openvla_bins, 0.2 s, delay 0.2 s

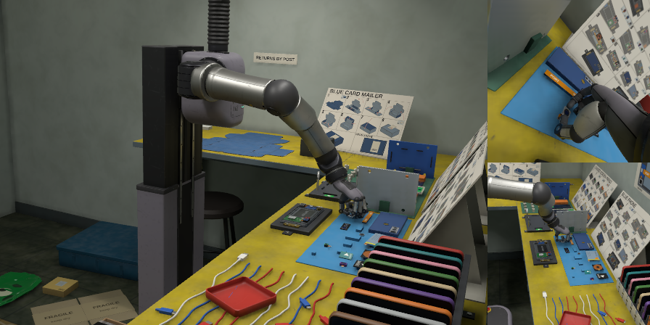R 311 160 1520, -4 97 24, 76 18 -63, 9, tips 14 24 91, 15 54 92, 6 37 63, -8 34 55. Base. Camera 515, 4 -97 -24

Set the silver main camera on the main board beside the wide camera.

128 128 128 128 128 128 12 128 128 128 128 127 128 128 128 128 128 128 128 128 128 128
